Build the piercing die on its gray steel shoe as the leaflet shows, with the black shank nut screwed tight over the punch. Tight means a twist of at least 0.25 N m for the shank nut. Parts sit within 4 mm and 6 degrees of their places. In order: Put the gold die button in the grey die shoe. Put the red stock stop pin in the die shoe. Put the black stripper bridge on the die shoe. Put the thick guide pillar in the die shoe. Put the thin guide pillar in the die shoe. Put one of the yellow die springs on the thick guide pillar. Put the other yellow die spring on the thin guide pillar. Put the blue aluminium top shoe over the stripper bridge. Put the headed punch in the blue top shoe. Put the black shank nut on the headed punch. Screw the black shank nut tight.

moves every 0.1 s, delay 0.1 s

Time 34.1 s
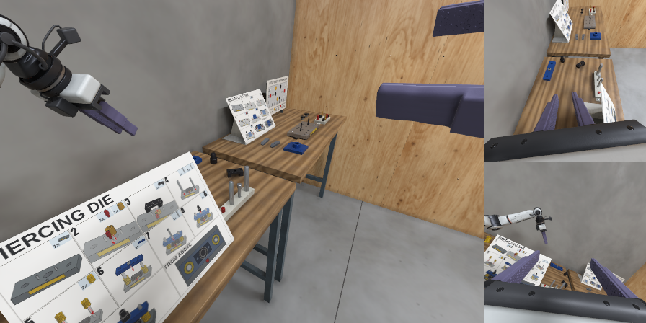C528 R536501299433507574565458563128e619560259 L430545378520576562596499471034e396548291 E505528

L551498507497492503500e540489522
L551503504497491502500
Re500500500 L551509500498490502500e534490514
L550514497498489502500e528489509
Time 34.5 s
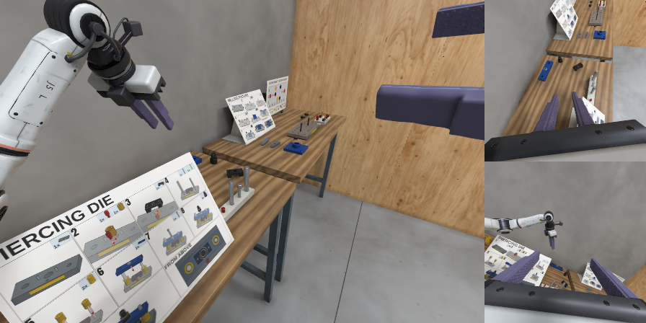C528 R536502299433507574565458563128e619561259 L455546380507579560599502486034e413543299 E505528

L548519496498489502500e528490508
L546524495498489501500e530495507
L544528493499488500500e530498506
L541533493499488500500e528499504
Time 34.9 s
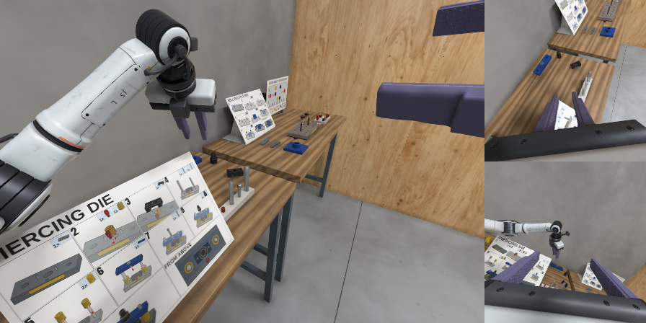C528 R536501299433507574565458563128e619560259 L473554378496581558600504501034e426540302 E505528

L537536494499487500500e530500503
L532540495500486499500e529507502
L528545497500486499500e528511500
L520549500500487498500e524514500
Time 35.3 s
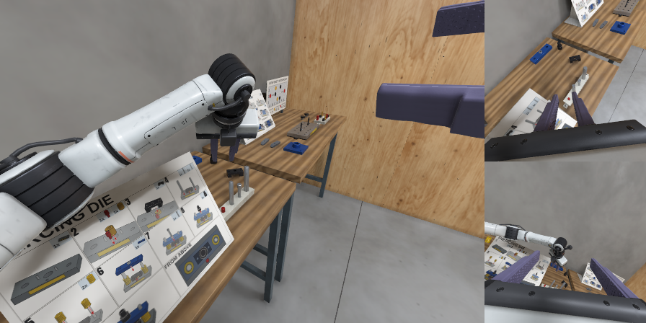C528 R536501299433507574565458563128e619561259 L488571376484581556598504522034e439542303 E505528

L511551504501487498500
L501551510501487498500
L493550514501489498500
L485547518501491499500
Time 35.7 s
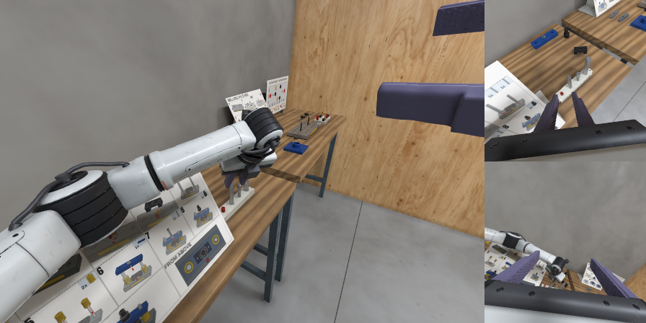C528 R536501299433507574565458563128e619560259 L491596380474581552590502543034e447551302 E505528

L478544522501493499500
L478534521501496499500
L481524517501498499500
L488512510
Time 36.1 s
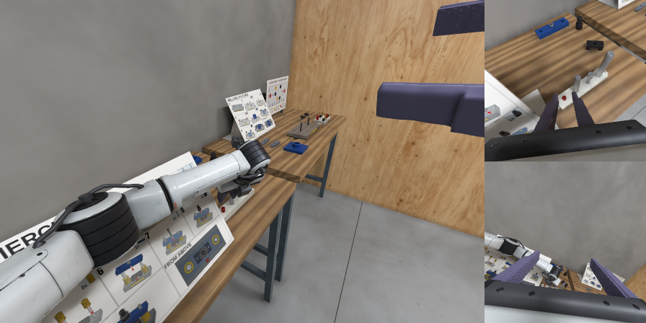C528 R536501299433507574565458563128e619560259 L482611388471581551587500550034e449557301 E505528

hold
L499500501
hold
L500501500
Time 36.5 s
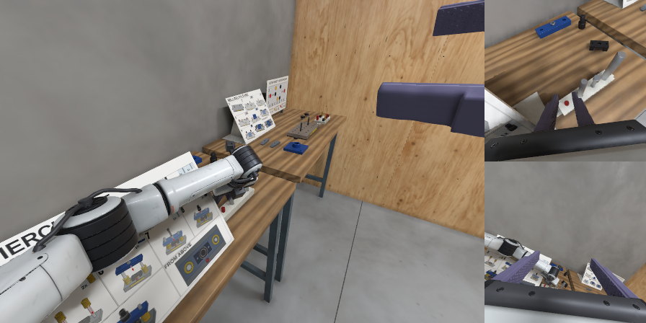C528 R536501299433507574565458563128e619560259 L481612389471581551587500550034e448557301 E505528

L501508499
L501518499
L501522500
L500519500
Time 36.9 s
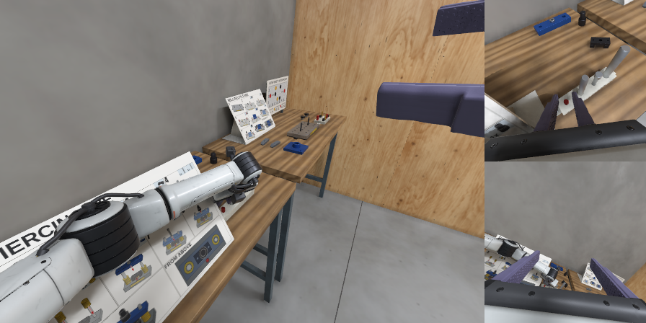C528 R536501299433507574565458563128e619560259 L481620389471581551587500550034e449560301 E505528

L500511500
hold
hold
L500500500500500500466
hold
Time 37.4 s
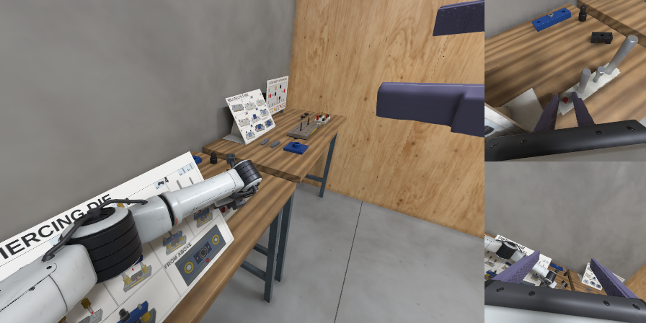C528 R536501299433507574565458563128e619560259 L481622389471581551587500550034e449561300 E505528

hold
hold
hold
hold
L500499500
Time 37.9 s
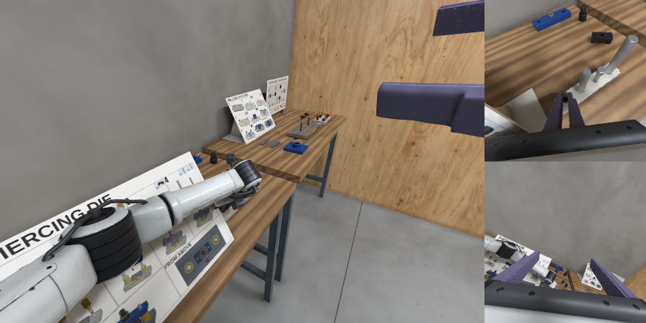C528 R536501299433507574565458563128e619560259 L481622389471581551587500550013e449561300 E505528

L500494500
L500487500
L500485500
L500485499
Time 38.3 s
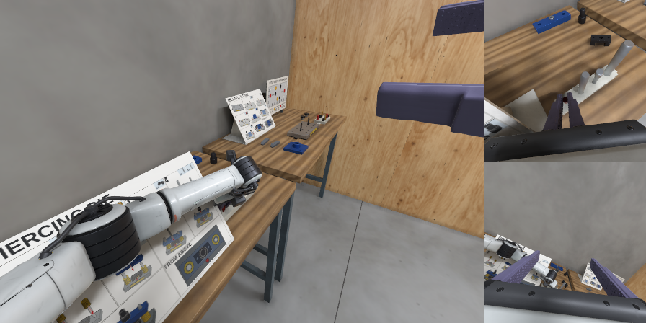C528 R536501299433507574565458563128e619560259 L481617389471581551587500550013e448559301 E505528

L506482495
L514476489501501500500
L517465485501502500500
L515456484501502500500
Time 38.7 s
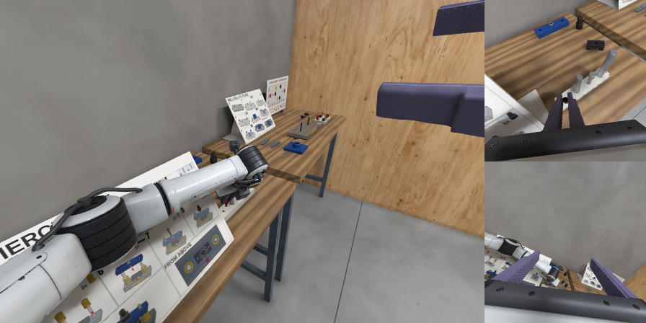C528 R536501299433507574565458563128e619560259 L487604384472580553588499548013e447555302 E505528

L507450485501502499500
L498448487501502499500
L489448490501502500500
L483450492501502500500e477474500
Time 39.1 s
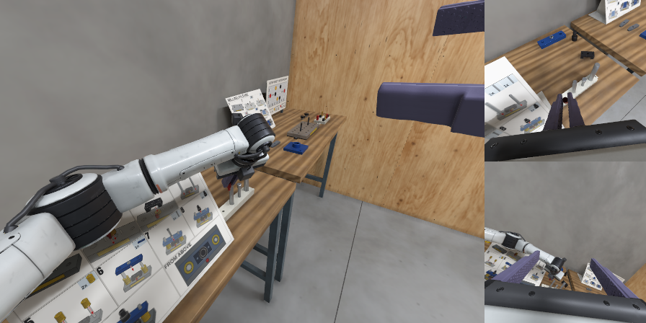C528 R536501299433507574565458563128e619560259 L486584379475579555589497545013e441546303 E505528

L477452494501502500500e473471499
L472454495501502500500e474475498
L468456496
L465459496
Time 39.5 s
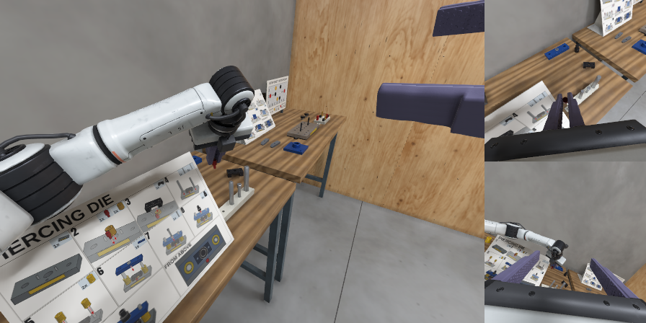C528 R536501299433507574565458563128e619560260 L475563377477578558591496542013e429535302 E505528

L462461496
L460464496500501501500
L456468496499500501500e469479488
L453472495e469480487
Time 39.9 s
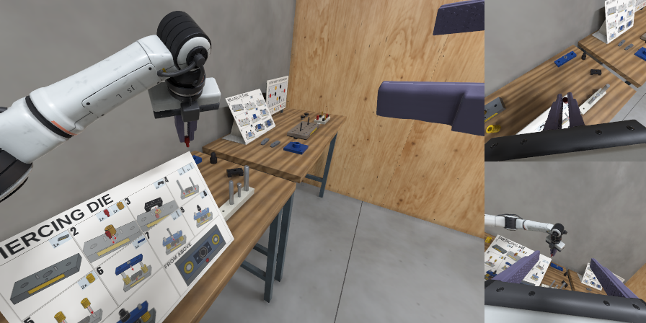C528 R536501299433507574565458564128e619560259 L457548375477578557591497542013e416527298 E505528

L451476494499499501500e469485485
L450481493498499501500e469487483
L448487491498498501500e468492482
L447494489498497500500
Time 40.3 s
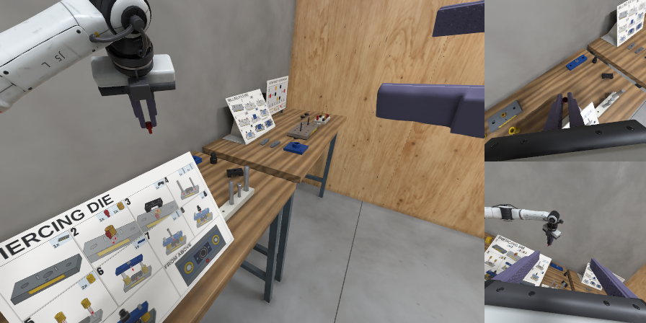C528 R536501299433507574565458563128e619561259 L435539372475579555590498543013e402522291 E505528

L447503487498497500500
L449510486498497500500
L451517484498497501500
L454523483499497500500
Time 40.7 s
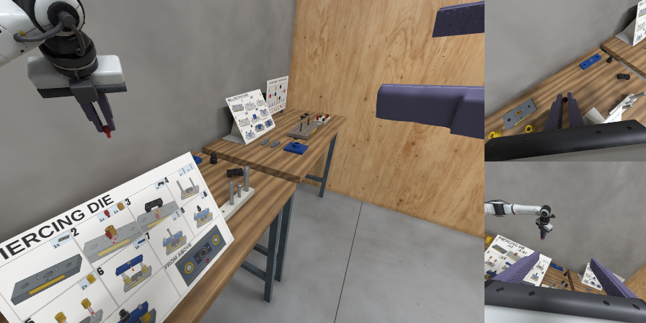C528 R536501299433507574565458564128e619561259 L410544364472581552588500547013e387527282 E505528

L457528482499497500500
L459532481498497500500
L462535482499497500500
L464537482499497500500
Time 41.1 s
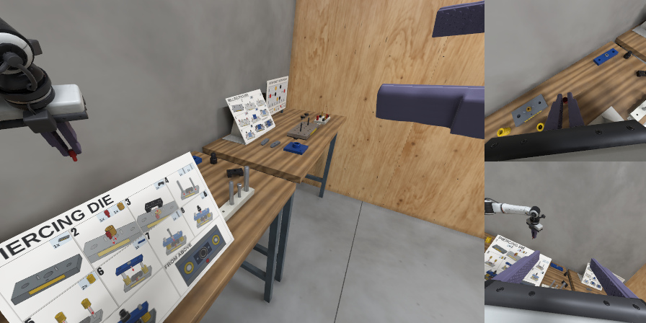C528 R536501299433507574565458564128e619561259 L394557357470581550586500551012e374535269 E505528

L466538482499497500500
L467540482
L468541482500498500500
L469541482500498499500
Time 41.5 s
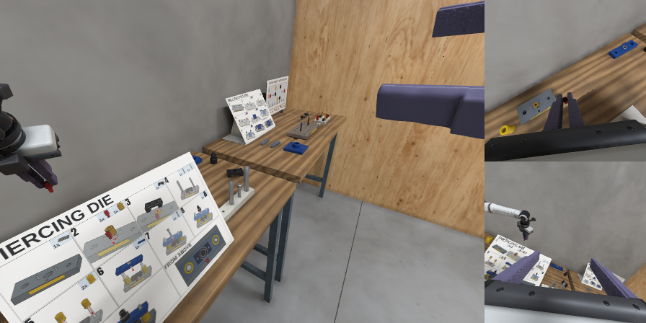C528 R536501299433507574565458564128e619561259 L378577349468581549584500554012e366542254 E505528

L469541482500498499500
L469541483500498500500
L469541484
L469541484500499500500
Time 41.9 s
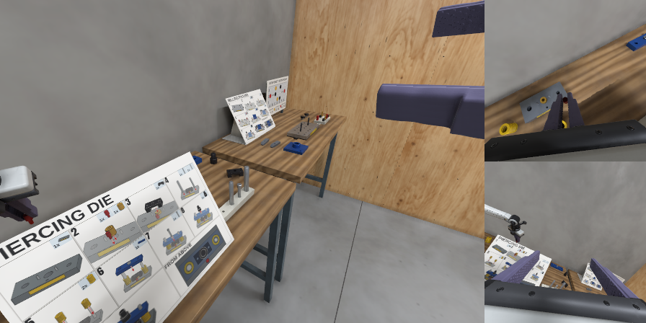C528 R536501299433507574565458564128e619561259 L364595341468582548583500556012e362543240 E505528

L468541484501499500500
L468540484
L473534487
L480525490500499501500
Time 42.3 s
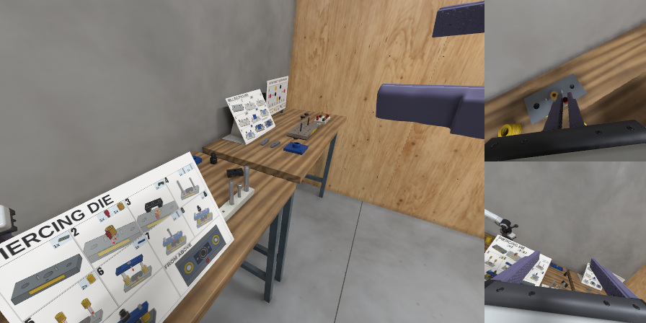C528 R536501299433507574565458563128e619561259 L352611335467581548582500557012e361542230 E505528

L488515494
hold
hold
hold
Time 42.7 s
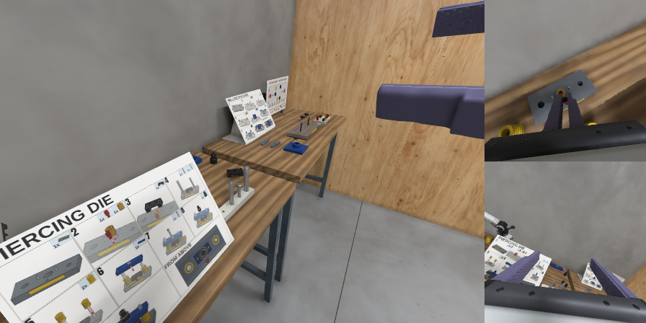C528 R536501299433507574565458563128e619561259 L350614334466581548582500557012e361542229 E505528

L500504500
L500509500
L500510500
L500509500
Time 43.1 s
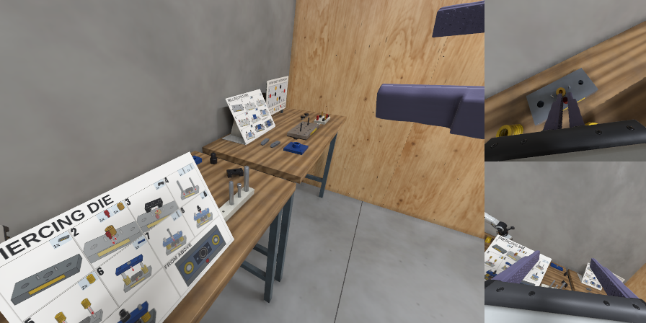C528 R536501299433507574565458563128e619561259 L350617334466581548582500557012e361542230 E505528

L500508500
L500508500
L500508500
L500507500
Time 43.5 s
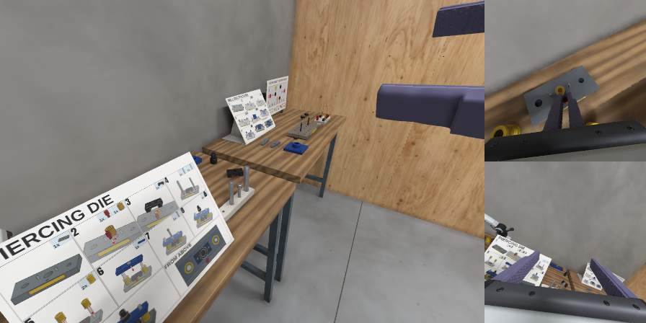C528 R536501299433507574565458563128e619561259 L349620334466581548582500557012e361543231 E505528

L500504500
hold
hold
L500501500500501499511
hold
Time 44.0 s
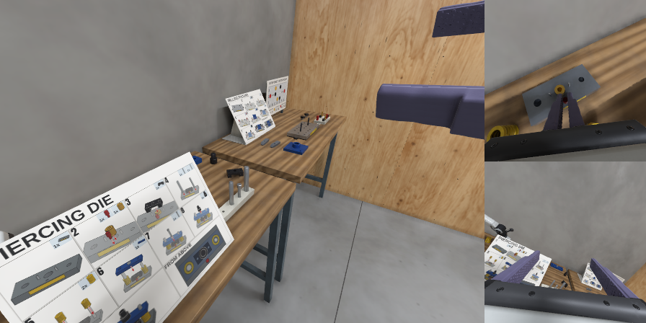C528 R536501299433507574565458563128e619561259 L349621334466581548582500557012e361543231 E505528

L500501500500500500500
hold
L500499500
L500494500
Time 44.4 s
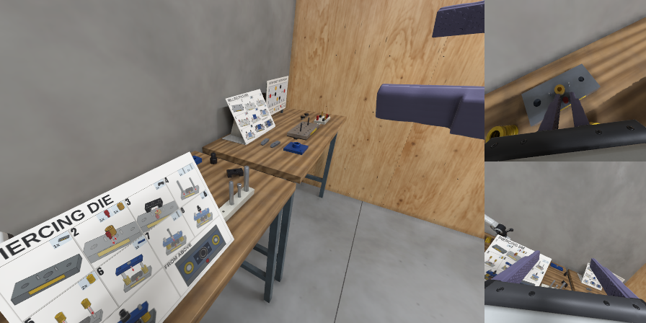C528 R536501299433507574565458563128e619561259 L350621334467581548582500557023e361543231 E505528

L500489500
L500487500
L501487500
L503482502
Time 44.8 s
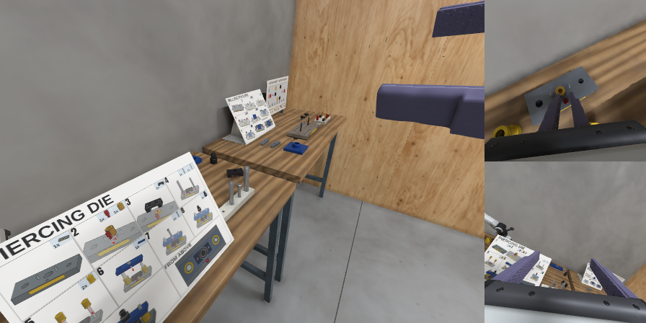C528 R536501299433507574565458563128e619561259 L350616334467581549582500557023e361542230 E505528

L506473503499501499500
L510463505498502499500
L513457507498502499500
L516455508498502499500
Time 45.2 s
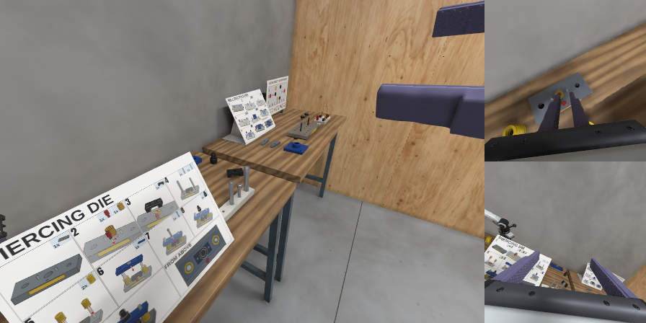C528 R536501299433507574565458563128e619561259 L354601336469582548583500555023e361542230 E505528

L516455508498502499500
L517455508497503498500
L517455509497503498500
L517456509498502499500
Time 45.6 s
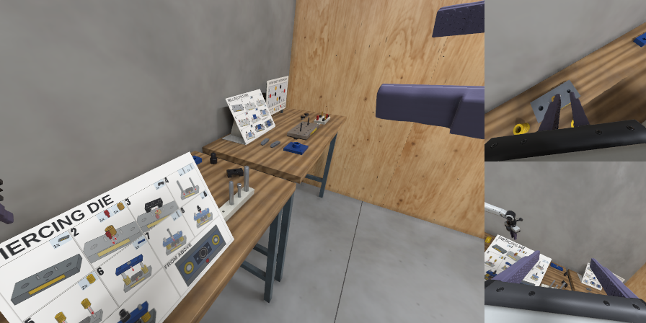C528 R536501299433507574565458563128e619561259 L360583339472584546585500552023e361542238 E505528

L517456509498502499500
Re500499500 L518455509497503499500e508492531
L518456509497503499500
L519455509498503499500
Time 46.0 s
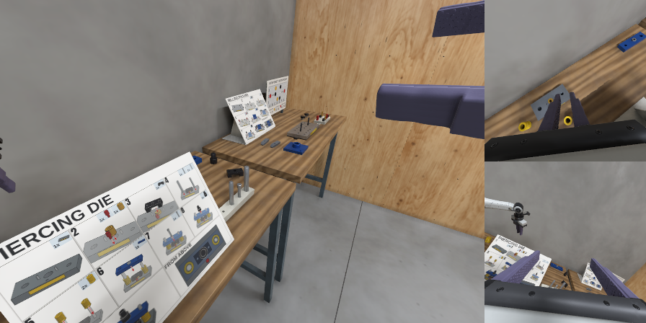C528 R536501299433507574565458563128e619560259 L368563343476587544588500548023e365539252 E505528

L519457509498503499500
L519457510497503499500
L520459510497503499500
L518470508498502499500e517478522
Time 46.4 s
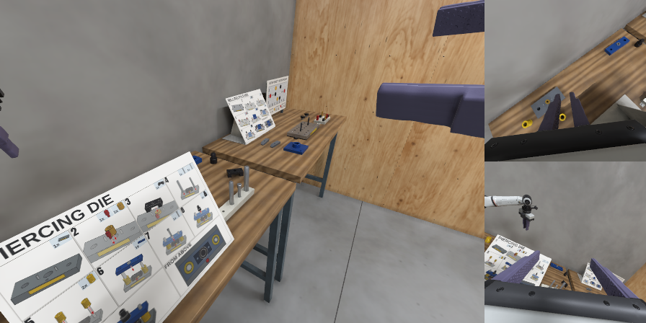C528 R536501299433507574565458563128e619560259 L378542347480589541590500543023e373531266 E505528

L513482506498502499500e511482510
L506492504
hold
hold
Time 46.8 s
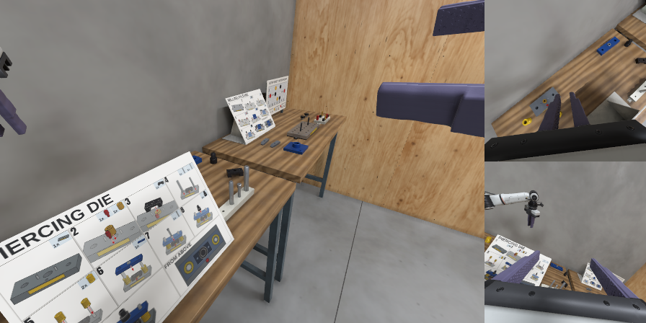C528 R536501299433507574565458563128e619560259 L381537349482590539591500542023e376526269 E505528

hold
B499500499
L500500500 B491500491
B476500477
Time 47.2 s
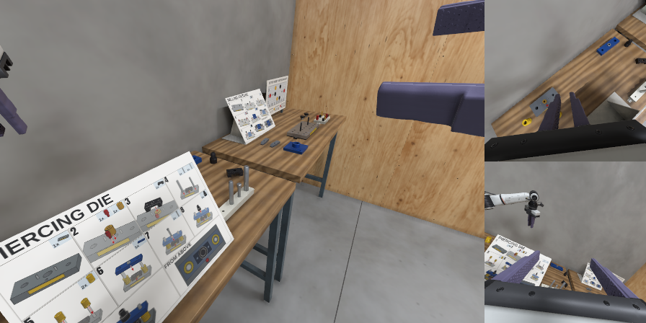C529 R536501299433507574565458564128e619560259 L381537349482590539591500542023e376526268 E505528

L501498498 B461501462
L502497496 B451502453
R501499497 L501498498 B448503450
B452502454
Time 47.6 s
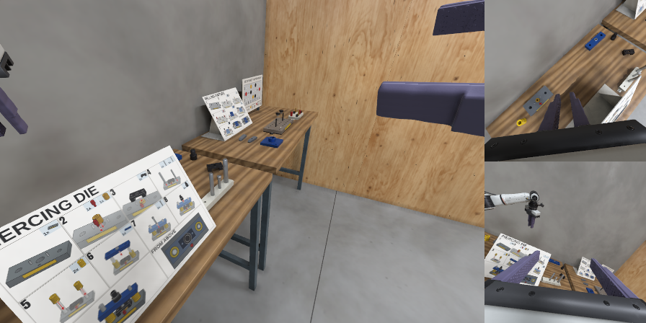C528 R536501299433507574565458563128e619560260 L381537349482590540591500542023e376526270 E505528

B463501464
B479501479
B494501491
L498503503500500500500 B504500490
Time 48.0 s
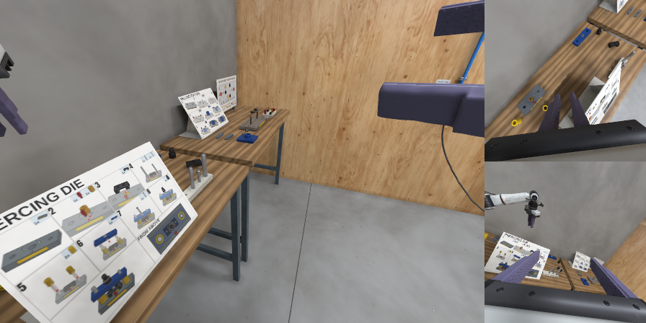C528 R536501299433507574565458563128e619560260 L381537349482590540591500542023e376526269 E505528

R499501503 B509499478
B511499463
L503499501 B513500451
R501500500 B516500442
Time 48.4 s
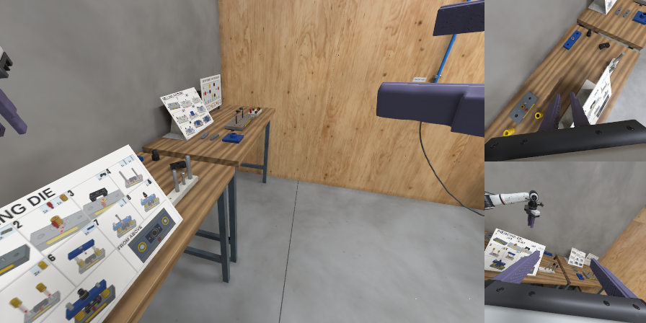C528 R536501299433507574565458563128e619560260 L381537349482590540591500542023e376527269 E505528

B518499434
L501500501 B519498429
B520498426
R501500499 B521498426
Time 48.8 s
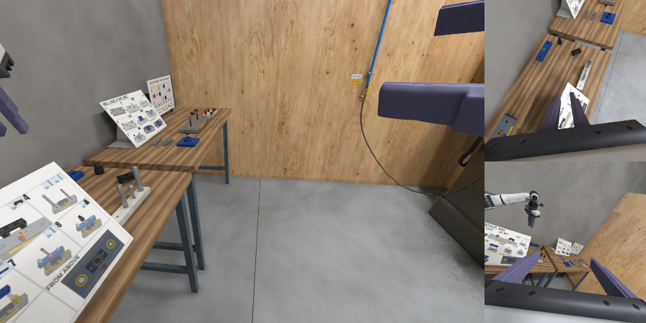C528 R536501299433507574565458563128e618560262 L382537350482590540591500542023e374526265 E505528

B520499428
B518499433
B516499440
B514499449
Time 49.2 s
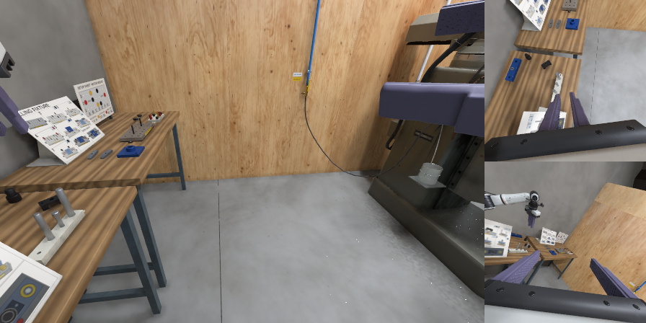C528 R536501299433507574565458563128e618560261 L382537350482590540591500542023e375526266 E505528

B511500459
L499500499 B508500472
R498499500 L498500498 B504500485
L498500498 B504500499
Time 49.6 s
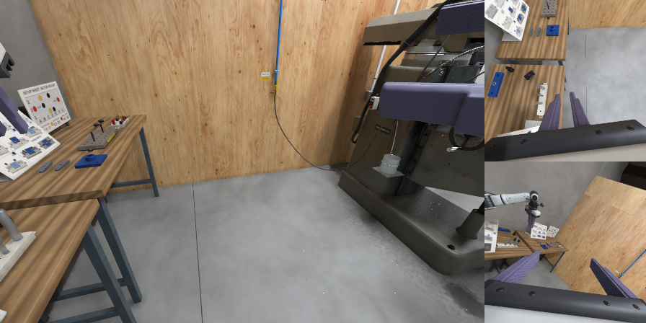C528 R536501299433507574565458563128e619560259 L381537349481590540591500542023e376526269 E505528

B512500511
B526500523
R499502504 L499502503 B540501534
B550502543
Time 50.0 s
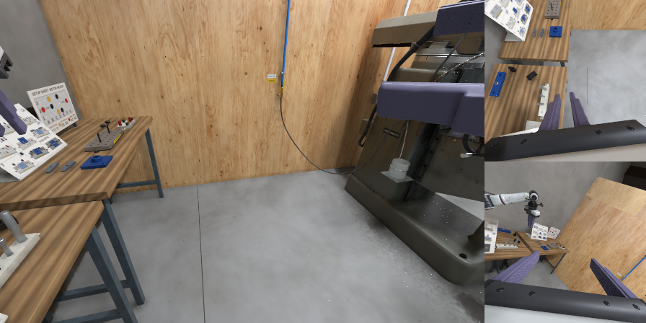C528 R536501299433507574565458563128e620560255 L381537349482590540591500542023e376527268 E505528

L498502501 B557503550
B561503553
B561503554
B558503551
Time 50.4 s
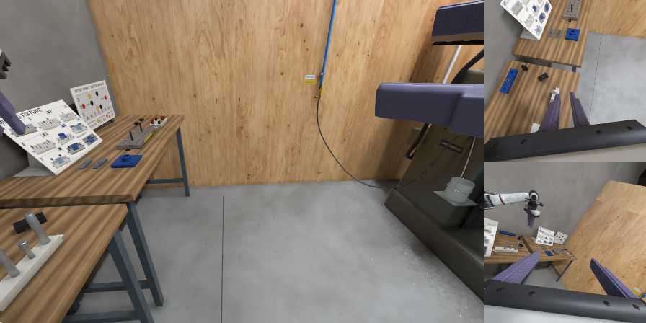C528 R535501299433507574565458563128e619560259 L381537349482590540591500542023e376527268 E505528

B553502546
B544502539
B532501529
B519501517
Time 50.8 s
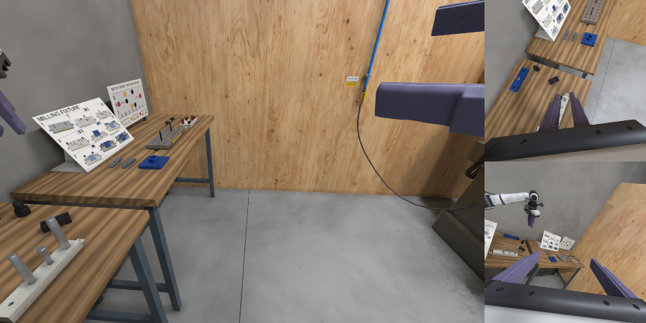C529 R535501299433507574565458564128e619560259 L381537349482590540591500542023e376527268 E505528

R501499496 L501498498
hold
R501499498
hold
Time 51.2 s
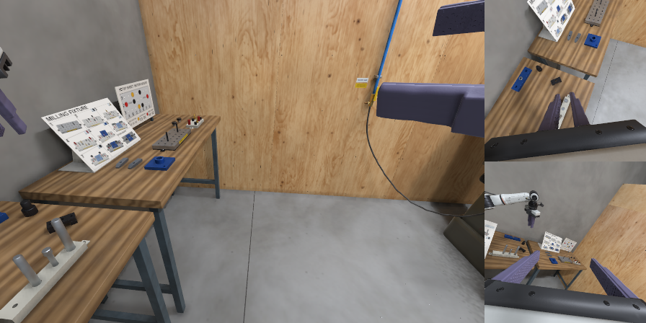C528 R536501299433507574565458563128e619560260 L381537349482590540591500542023e376527269 E505528

hold
hold
hold
L493508506500498500540
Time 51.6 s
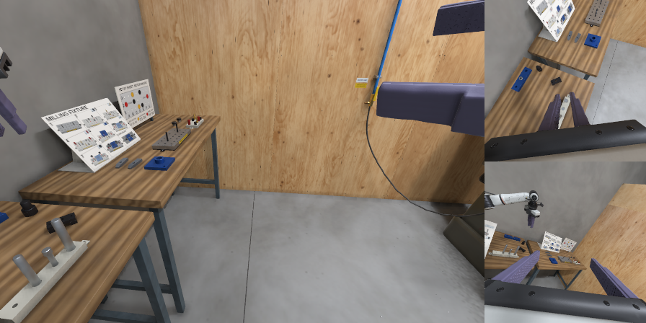C528 R536501299433507574565458563128e619560259 L381537349482590540591500542023e376527269 E505528

L486518512501497500540
L482530516501496501540
L480539517501495501540
L480543517501495501540
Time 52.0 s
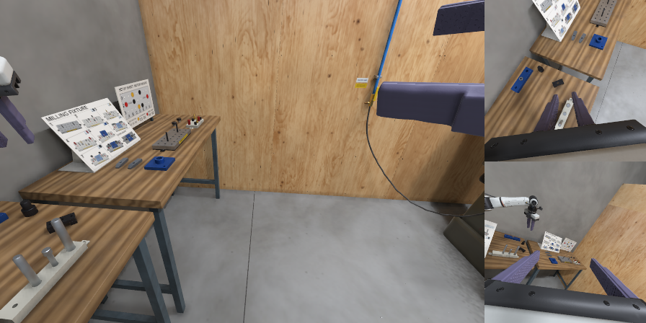C528 R536501299433507574565458563128e619560259 L374549355478589540588500547055e374531268 E505528

L480544517502495500540
L480545517502495500535
L481545517501495501500
L482544516501495501500
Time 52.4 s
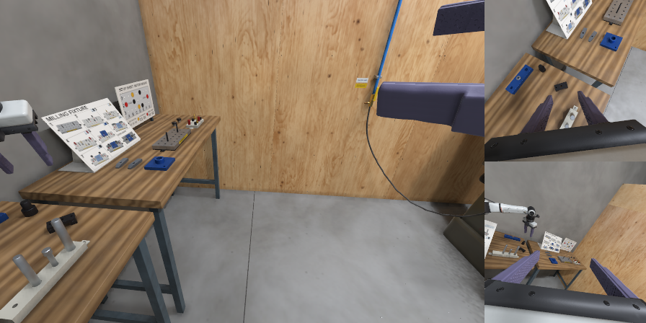C528 R536501299433507574565458563128e619560259 L364571364474589539584500555093e373538268 E505528

L483544516502496501500
L482545516502496501500
L482545516501496501500
L483545515501496501500
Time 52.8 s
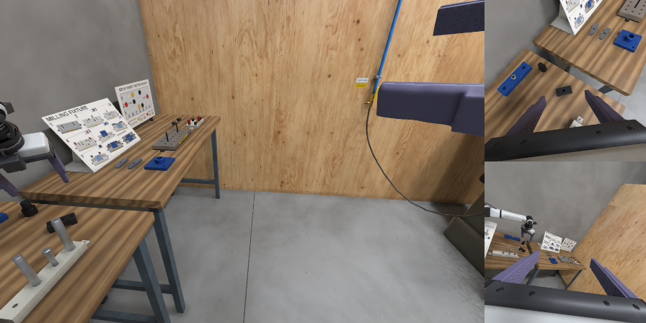C528 R536501299433507574565458563128e619560259 L356591371471588538580500560098e375544270 E505528

L484546515501496501500
L485546515502496501500
L486545513502496501500
L489537510501497501500
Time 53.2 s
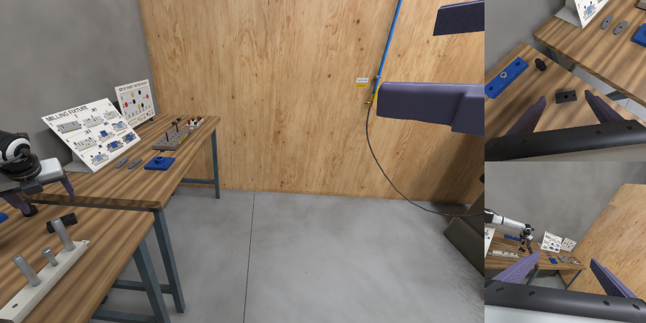C528 R536501299433507574565458563128e619560259 L350609376468587538576500564098e379551275 E505528

L493527506
L498514503
L500504501
hold
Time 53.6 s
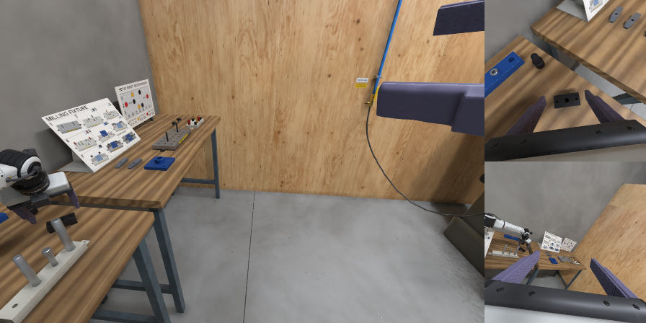C528 R536501299433507574565458563128e619560259 L348617378467587538576500565098e382554278 E505528

L500500500500499500500
hold
hold
L500507500
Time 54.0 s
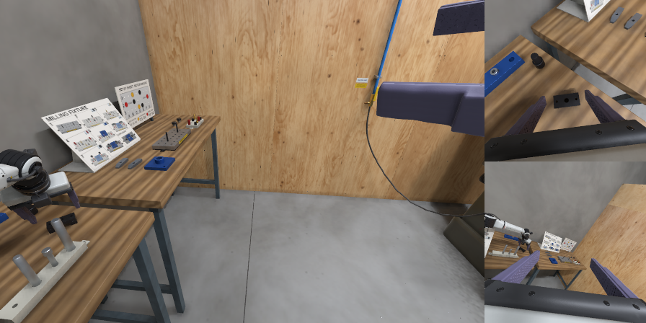C528 R536501299433507574565458563128e619560259 L348617378467587537575500566098e382554278 E505528

L500515501
L500519500
L501518500
L501515500
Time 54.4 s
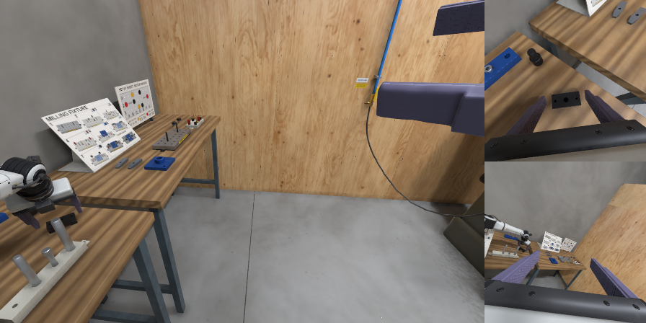C528 R536501299433507574565458563128e619560259 L348625378467587537575500566098e383556279 E505528

L500511500
L500506500
hold
hold
